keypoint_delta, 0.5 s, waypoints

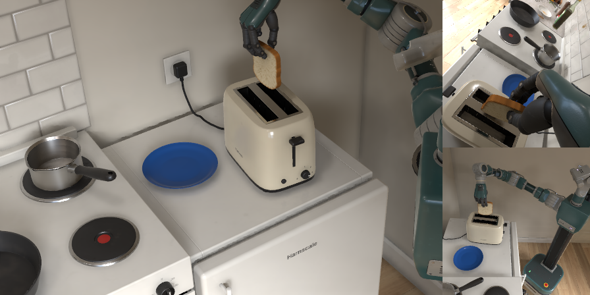R 52 870 1555, 14 99 -7, -86 9 -50, 7, tips 15 35 124, 24 57 125, 7 57 124, -10 41 62, -21 39 57. Camera 2050, -4 59 80, 100 6 0

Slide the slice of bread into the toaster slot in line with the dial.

R533516515479504481485499489t500501500i500500500m500500500r500500500l500500501
